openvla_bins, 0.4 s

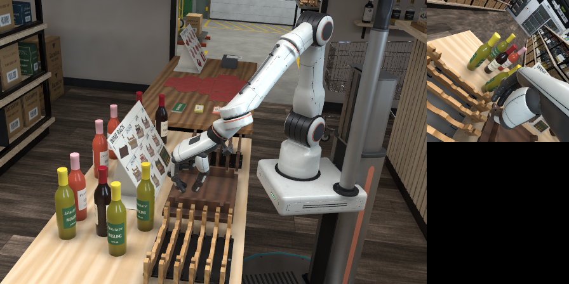R -77 141 1434, -3 85 53, -100 -7 5, 15, tips 22 49 176, 33 86 178, 9 85 177, -14 57 93, -30 55 84. Base. Camera 897, 6 -91 -41

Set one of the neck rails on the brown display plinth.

134 181 87 128 120 157 37 128 128 128 128 128 128 128 128 128 128 128 128 128 128 128 128 128 128
